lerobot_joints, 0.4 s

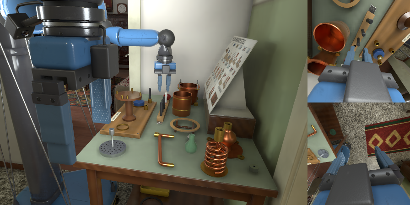R joints 39 27 80 0 -108 -39, 479 -542 1041, 0 0 -100, 0 -100 0, 94. L joints -10 10 81 0 -91 -64, 495 143 904, -1 0 -100, -96 -27 1, 27. Torso joints 845. Base. Camera 613 -764 1176, -17 92 -35, 98 19 2
{"right_j1.pos": 39.3, "right_j2.pos": 27.4, "right_j3.pos": 80.3, "right_j4.pos": 0.0, "right_j5.pos": -107.7, "right_j6.pos": -39.3, "right_grip.pos": 100, "left_j1.pos": -9.8, "left_j2.pos": 10.5, "left_j3.pos": 80.6, "left_j4.pos": 0.2, "left_j5.pos": -91.4, "left_j6.pos": -64.5, "left_grip.pos": 29, "t1.pos": 845.0, "forward.pos": 0.0, "left.pos": 0.0, "turn_left.pos": 0.0}

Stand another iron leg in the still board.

{"right_j1.pos": 39.3, "right_j2.pos": 27.5, "right_j3.pos": 80.1, "right_j4.pos": 0.0, "right_j5.pos": -107.7, "right_j6.pos": -39.3, "right_grip.pos": 100, "left_j1.pos": -10.1, "left_j2.pos": 11.3, "left_j3.pos": 78.9, "left_j4.pos": 0.3, "left_j5.pos": -90.2, "left_j6.pos": -64.9, "left_grip.pos": 29, "t1.pos": 845.0, "forward.pos": -0.1, "left.pos": -0.1, "turn_left.pos": 0.0}
